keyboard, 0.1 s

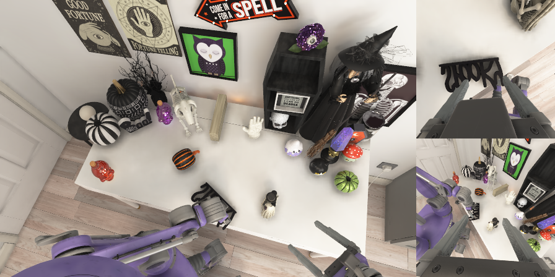R 160 742 68, -48 63 61, 79 2 61, 80. L -80 1134 207, 3 99 15, 67 9 -74, 80. Camera 1213, -10 90 43, 99 11 0

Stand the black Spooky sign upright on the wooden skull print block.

L> a5 f9 s10 i1 l3
